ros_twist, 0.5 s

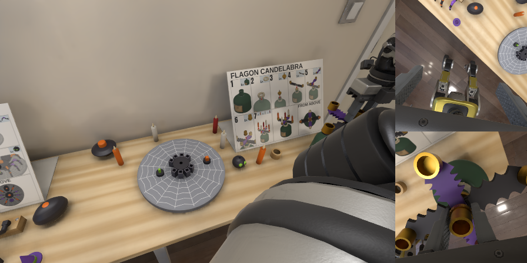R 44 -729 974, 0 0 -100, -69 -73 0, 30. L 399 64 1299, 0 0 -100, 0 -100 0, 110. Base. Head -48 41. Camera 96 -63 1319, 50 -56 -66, -74 -67 0

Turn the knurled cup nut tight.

right_twist: {linear: {x: 0.000, y: 0.000, z: 0.000}, angular: {x: 0.00, y: 0.00, z: -0.01}}
right_gripper: {position: 0.040}
left_twist: {linear: {x: 0.000, y: 0.000, z: 0.000}, angular: {x: 0.00, y: 0.00, z: 0.00}}
left_gripper: {position: 0.110}
cmd_vel: {linear: {x: 0.000, y: 0.000}, angular: {z: 0.000}}
head: {pan: 0.00, tilt: 0.00}
